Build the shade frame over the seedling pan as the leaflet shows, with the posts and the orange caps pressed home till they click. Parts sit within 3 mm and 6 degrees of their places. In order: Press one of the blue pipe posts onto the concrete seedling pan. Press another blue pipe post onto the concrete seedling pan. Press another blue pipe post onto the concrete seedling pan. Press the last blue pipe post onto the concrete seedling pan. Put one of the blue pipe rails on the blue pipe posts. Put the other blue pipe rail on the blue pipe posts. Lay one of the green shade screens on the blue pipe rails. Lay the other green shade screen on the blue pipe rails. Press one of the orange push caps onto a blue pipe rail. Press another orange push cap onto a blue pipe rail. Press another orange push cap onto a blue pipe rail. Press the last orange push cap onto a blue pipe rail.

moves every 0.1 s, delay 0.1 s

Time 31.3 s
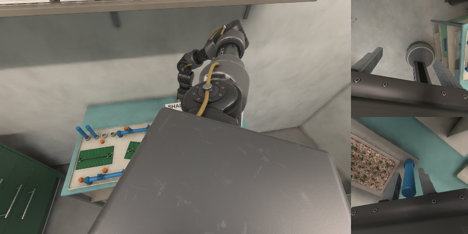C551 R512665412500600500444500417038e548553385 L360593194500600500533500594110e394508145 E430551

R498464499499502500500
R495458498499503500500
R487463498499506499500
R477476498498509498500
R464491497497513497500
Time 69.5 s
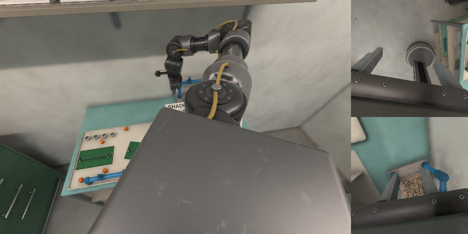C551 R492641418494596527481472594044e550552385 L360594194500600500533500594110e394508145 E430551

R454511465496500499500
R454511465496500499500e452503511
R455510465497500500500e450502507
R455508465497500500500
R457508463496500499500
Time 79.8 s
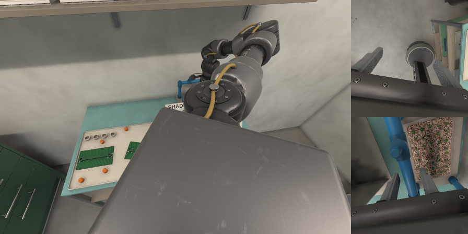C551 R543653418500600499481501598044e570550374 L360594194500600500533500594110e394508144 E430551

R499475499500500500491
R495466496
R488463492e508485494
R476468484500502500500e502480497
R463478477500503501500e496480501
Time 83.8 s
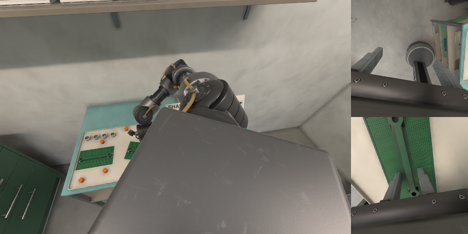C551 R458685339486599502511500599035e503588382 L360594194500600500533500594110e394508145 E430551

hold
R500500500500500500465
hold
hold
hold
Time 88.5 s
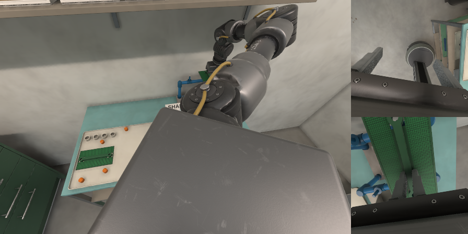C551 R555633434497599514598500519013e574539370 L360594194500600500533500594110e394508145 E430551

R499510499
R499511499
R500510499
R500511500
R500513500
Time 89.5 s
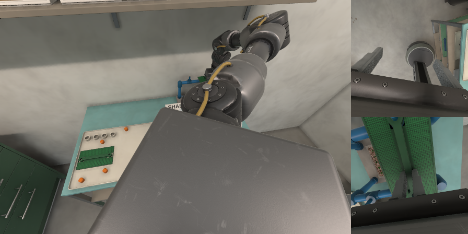C551 R555643434497599514598500519013e572543373 L360594194500600500533500594110e394508145 E430551

hold
R500502500500500500522
hold
hold
hold
R499500501
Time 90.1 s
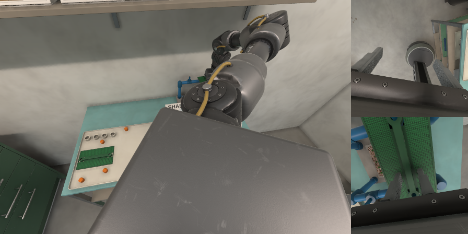C551 R555643434497599514598500519035e572543373 L360594194500600500533500594110e394508145 E430551

R498493500
R493484499500499500500
R482483494500498500500
R468488490500496500500
R456494487500492500500e495503504
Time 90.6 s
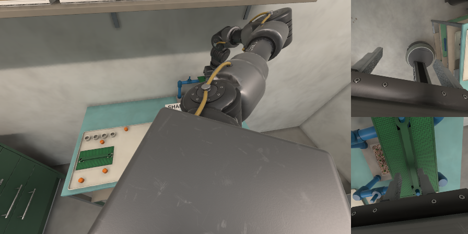C551 R551638432497599513598500521035e573541371 L360594194500600500533500594110e393508144 E430551

R447499485500488500500
R444503484500487500500
R444506484500486500500
R446506483500486500500
R445506482500485501500
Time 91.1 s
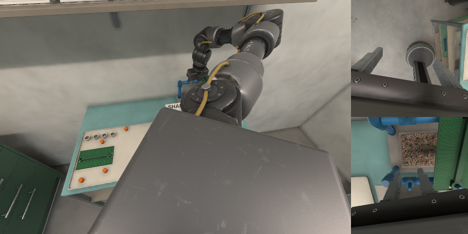C551 R524638424495599513592500540035e567543376 L360594194500600500533500594110e394508145 E430551

R445506481500486501500
R445505482500486500500
R446505481499486500500
R445504480499485500500
R447503478500485500500
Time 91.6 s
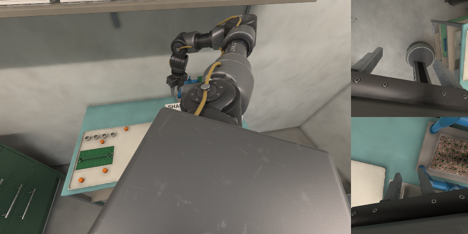C551 R495641414491599511578500563035e552548384 L360594194500600500533500594110e394508145 E430551

R448502476500486500500
R450502474500486500500
R450503471500486500500
R452504469500486500500e460507507
R453505467500486500500e459508504
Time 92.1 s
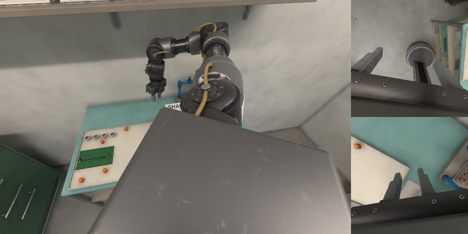C551 R468642400489599508558500581035e532555389 L360594194500600500533500594110e394508145 E430551

R454506465500486500500e457511502
R458510463500486500500e458511500
R457510462500486501500
R459511462500486500500
R460513461500486500500
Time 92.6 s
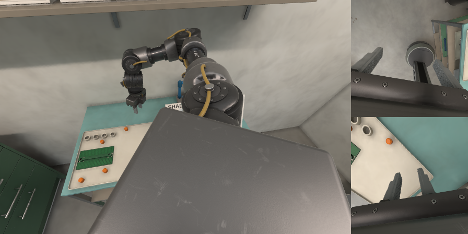C551 R444647381487599505535500594035e509561389 L360594194500600500533500594110e394508145 E430551

R459513462500486500500
R460514461500486500500
R461515461500486500500
R461515461500485501500
R461515461500485501500e456510478
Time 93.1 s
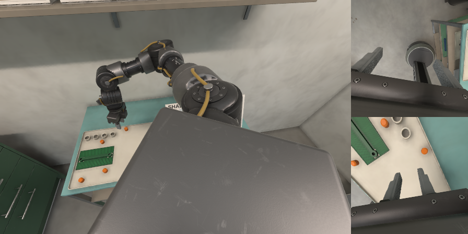C551 R422654360487599501510500600035e484568383 L360594194500600500533500594110e394508145 E430551

R462517461500486500500e456509475
R461517462500487500500
R463518463500489500500
R466519466500492501500
R475517474
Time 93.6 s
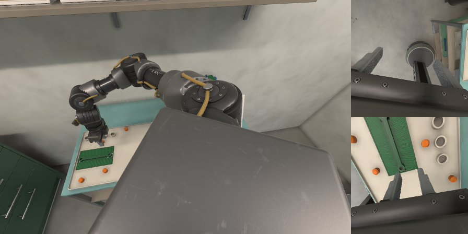C551 R402664339487599498484500599035e461575368 L360594194500600500533500594110e394508145 E430551

R485514483
R493508492
R498503498500500500500
hold
hold
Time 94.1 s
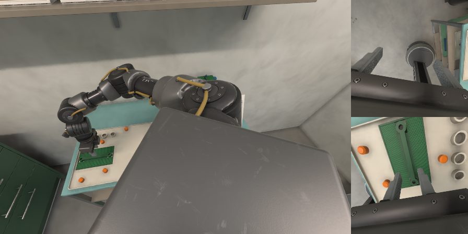C551 R394670331486599497481500598035e453579359 L360594194500600500533500594110e394508145 E430551

R500511500
R500523500
R500530500
R500529501
R501525500
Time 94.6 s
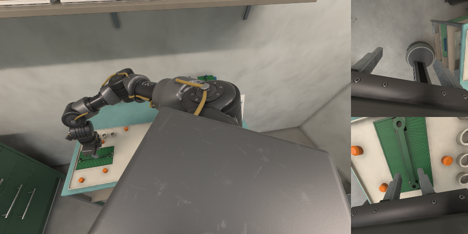C551 R394678331487599497481500598035e453584357 L360594194500600500533500594110e394508145 E430551

R500518499
R500509500
hold
hold
R500500500500500500465
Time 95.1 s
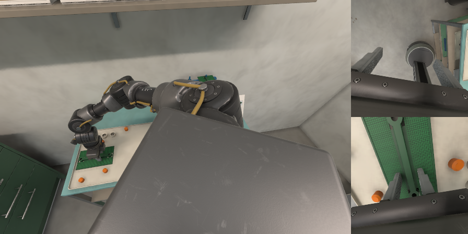C551 R394686331486599497481500598035e453589354 L360594194500600500533500594110e394508145 E430551

hold
hold
hold
R500497500e500495502
R501487501e500490506
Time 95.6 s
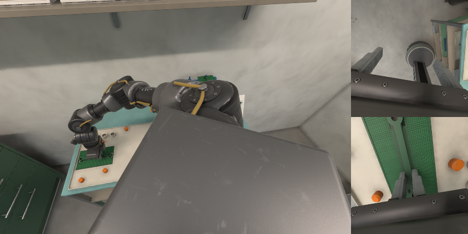C551 R394686331486599497481500598013e453589354 L360594194500600500533500594110e394508145 E430551

R504475503e504484513
R513465509500502500500
R523460514500505500500
R532462521500509500500
R539467526500513500500
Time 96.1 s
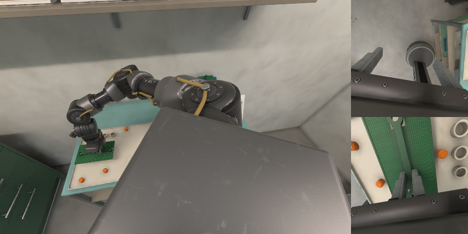C551 R399672335486599498485500599013e458580363 L360594194500600500533500594110e394508145 E430551

R542473528499516500500
R544476529499517499500
R545480529500516499500e542483526
R546482530500516499500
R547483531500517499500
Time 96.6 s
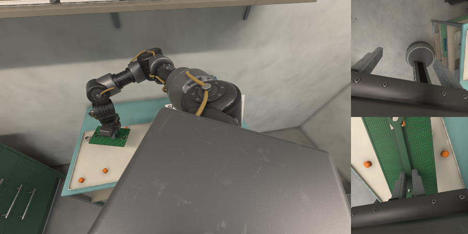C551 R421658349486599502512500599013e479572379 L360594194500600500533500594110e394508145 E430551

R546484530499517500500
R547485530499516500500
R547486531500516500500
R546486531500516500500
R547486531500517499500
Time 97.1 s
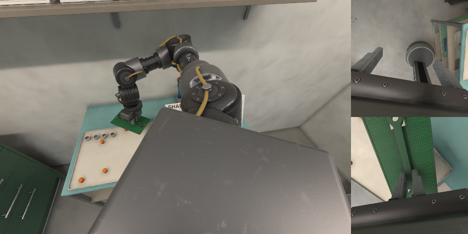C551 R445649366487599506542500591013e506564389 L360594194500600500533500594110e394508145 E430551

R546487530500516499500
R547487531500516500500
R546487531500516500500
R547487532500517500500
R546487532500517500500
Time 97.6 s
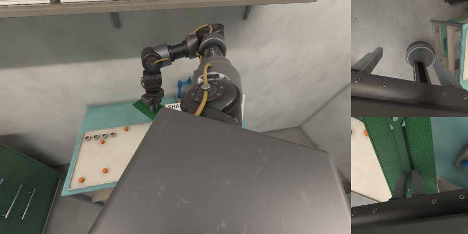C551 R470642383489599509567500574013e534555389 L360594194500600500533500594110e394508145 E430551

R546487533500516500500
R545488533500516499500
R545489533500516499500e533491487
R545488534501517500500
R544489535501516500500
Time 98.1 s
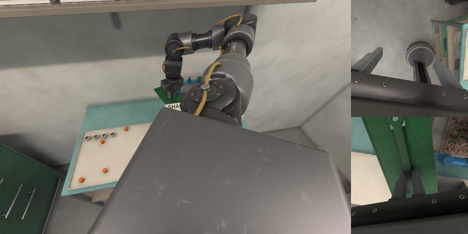C551 R495635401493599511586500550013e555547382 L360594194500600500533500594110e394508145 E430551

R545490536500516500500
R544491535500516500500
R541493534501513499500
R537497532501509499500
R528503525501505500500
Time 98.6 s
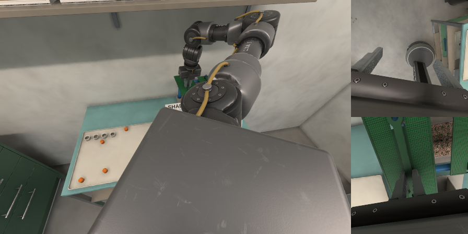C551 R518631420496599513597500524013e566543377 L360594194500600500533500594110e393508145 E430551

R519507516
R509506507
R502502502
hold
hold
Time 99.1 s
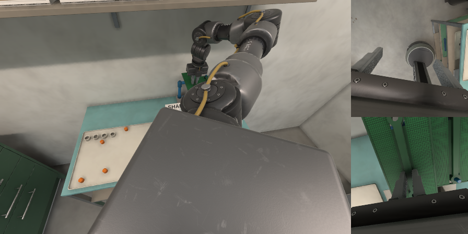C551 R527633428497599514598500520013e567542376 L360594194500600500533500594110e394508144 E430551

hold
hold
R500505499499501500500
R500510498499501501500
R500511499
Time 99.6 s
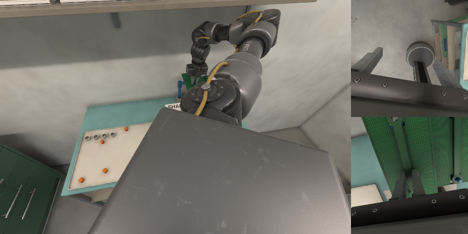C551 R526634428497599513598500519013e566543376 L360594194500600500533500594110e394508145 E430551

R499510500
R500511499
R500513499
R500514500
R500513500
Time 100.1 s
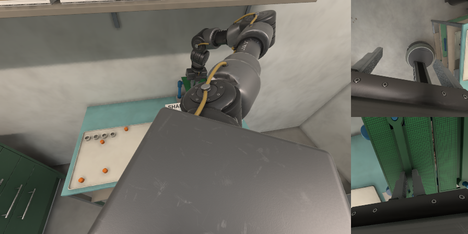C551 R526641428496599513598501519013e565544377 L360594194500600500533500594110e394508145 E430551

R500507500e499505501
hold
hold
hold
R500502500500500500522
hold
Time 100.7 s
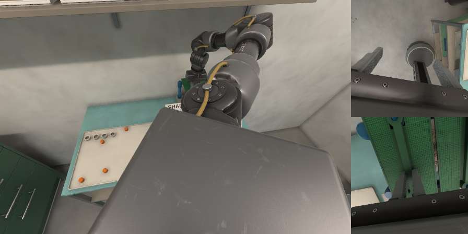C551 R526643428496599513598501519013e564546378 L360594194500600500533500594110e394508145 E430551

hold
hold
R503501501
R502493500
R498485499
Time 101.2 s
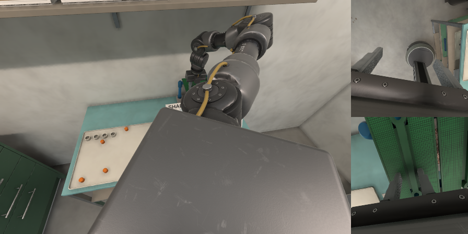C551 R526643428497599513598501519035e564546378 L360594194500600500533500594110e394508145 E430551

R485483494
R472488488500499500500
R460495483499497500500
R452501480499495499500
R450507480499494499500
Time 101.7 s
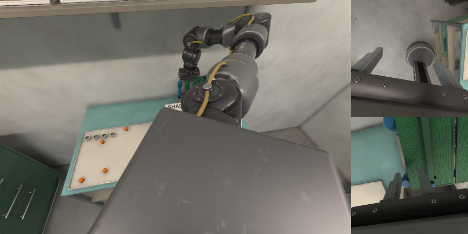C551 R513637422496599513598501522035e562545379 L360594194500600500533500594110e394508145 E430551

R451510480498494500500
R451511479498494500500
R452512478498495500500
R451513477498495499500
R451513478499494499500
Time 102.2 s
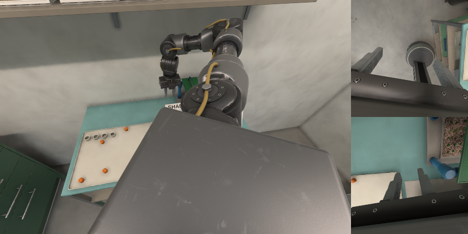C551 R487643410496600509595501532035e545551386 L360594194500600500533500594110e393508145 E430551

R452514479499494500500
R453515478499494500500
R454515477499494499500e455512504
R454514476498495499500
R452513475498495500500
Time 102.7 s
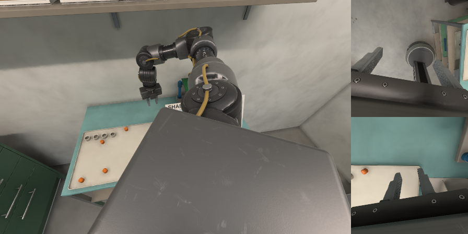C551 R461651398497600507591500542035e522559390 L360594194500600500533500594110e394508145 E430551

R454514474499494500500
R454513474499494499500
R454511474499494499500
R453509474499494500500
R454509473499495500500
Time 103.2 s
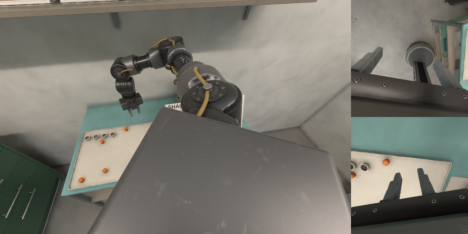C551 R437658384498600504586500551035e496566387 L360594194500600500533500594110e394508145 E430551

R454508472499495499500e450507481
R454507472499494499500e450505478
R454506472499494500500e453505476
R455507471499494500500
R456509472499495499500
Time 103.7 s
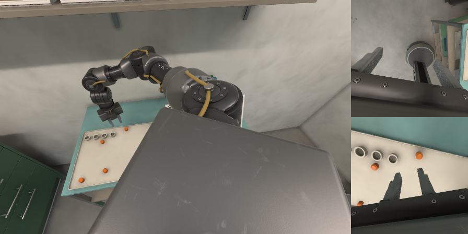C551 R412662369499600501580500560035e471570376 L360594194500600500533500594110e394508145 E430551

R456511471499495499500
R459515474500496500500
R464519477
R477521485
R488520492
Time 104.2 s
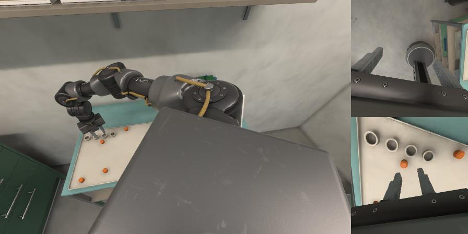C551 R391670355500600500576500565035e448575355 L360594194500600500533500594110e394508145 E430551

R496513498
hold
R501501501500499500500
R500500500
hold
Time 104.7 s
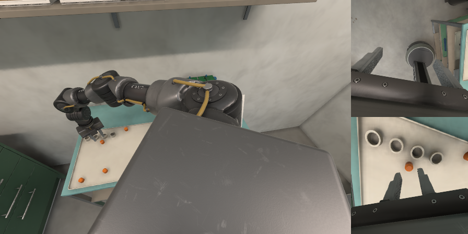C551 R389674354500600500575500566035e443579348 L360594194500600500533500594110e393508145 E430551

hold
R500509500
R501519500
R501523500
R499521500
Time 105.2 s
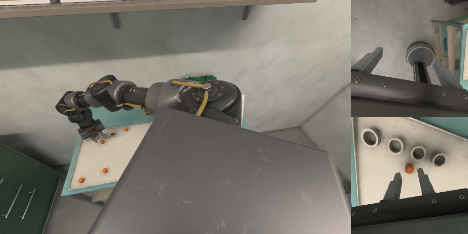C551 R389679354500600500576500566035e442581345 L360594194500600500533500594110e394508145 E430551

R499519499
R499515499e493511478
Re496506488
R500502501
hold
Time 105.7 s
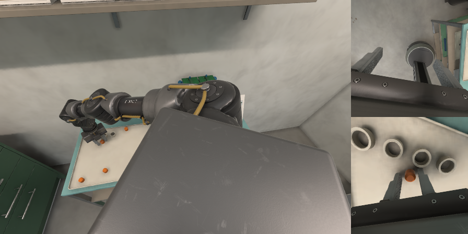C551 R389686354500600500576500566035e439587334 L360594194500600500533500594110e394508145 E430551

R500500501500500500465
hold
hold
hold
R501498500
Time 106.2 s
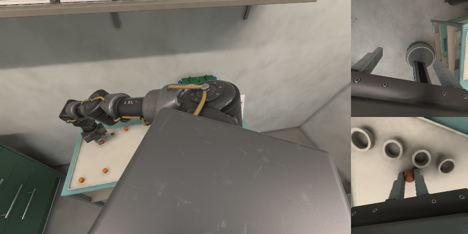C551 R389687354500600500575500566021e439588333 L360594194500600500533500594110e394508145 E430551

R502488500
R503476501
R510463504
R520457507
R531457511
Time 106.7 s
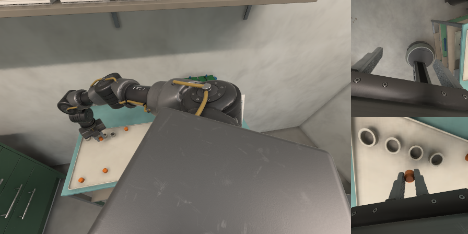C551 R392675355500600501575500566021e445581348 L360594194500600500533500594110e394508145 E430551

R540464513
R547470515e546481544
R550476516e545476539
R552481516e546477534
R553484516e545478529
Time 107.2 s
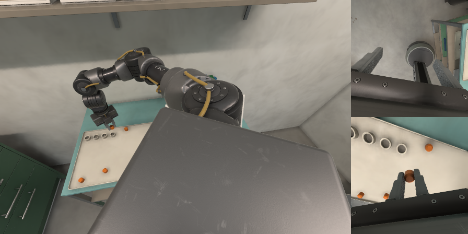C551 R413658362499600501575500566021e467570373 L360594194500600500533500594110e394508145 E430551

R553487517e548482525
R554488518e550487521
R554490517e553489518
R553491517
R553491518
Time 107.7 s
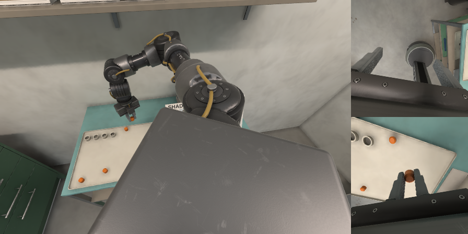C551 R441651372499600500575500566021e493561387 L360594194500600500533500594110e394508145 E430551

R553490518
R553491518
R552491518
R552491518
R553490519
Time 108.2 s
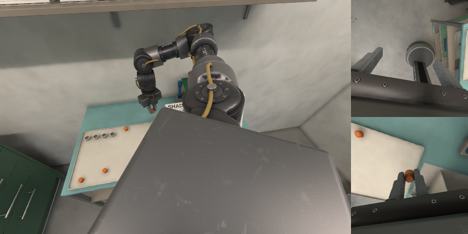C551 R469646382500600500575500566021e522556390 L360593194500600500533500594110e394508145 E430551

R551490519
R551490519
R551490520
R551490521
R551489522
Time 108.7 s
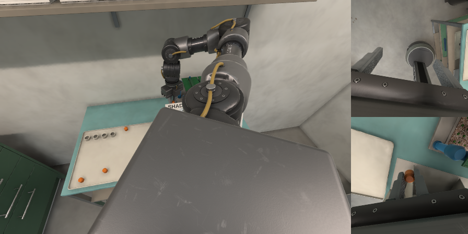C551 R497640393500600500575500566021e550550385 L360593194500600500533500594110e394508145 E430551

R549488521
R550488522e530480482
R549488523e525477483
R549487524e522484484
R548487523e519489485
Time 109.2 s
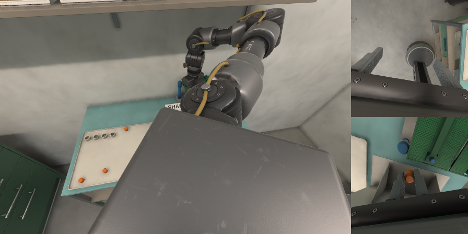C551 R524634406500600500575500566021e568542375 L360594194500600500533500594110e393508145 E430551

R549488524e517489486
R549490524
R547493523
R542497522
R531504516
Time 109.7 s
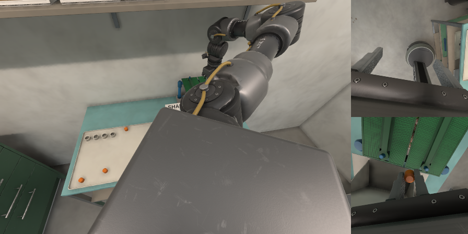C551 R549629418499600500575501566021e576537369 L360594194500600500533500594110e393508145 E430551

R519509510
R509507505
hold
hold
hold
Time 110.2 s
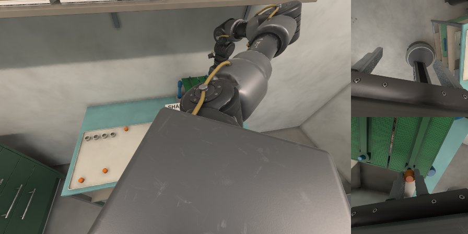C551 R557632422500600500575500566021e575537369 L360594194500600500533500594110e394508144 E430551

hold
R501506497
R502512496
R502513497
R501512499
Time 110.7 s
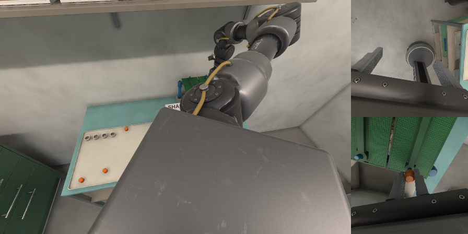C551 R557635421500600500575500566021e575538369 L360594194500600500533500594110e394508145 E430551

R500513499
R500513500
R500512500
R500511500
hold
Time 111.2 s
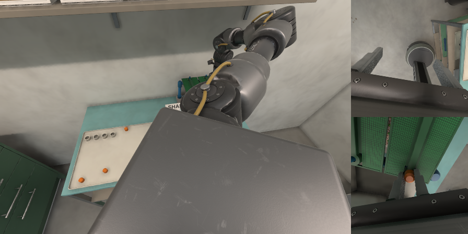C551 R558641422500600500576500565021e575540371 L360594194500600500533500594110e394509145 E430551

R500510500
hold
hold
hold
hold
R500505500
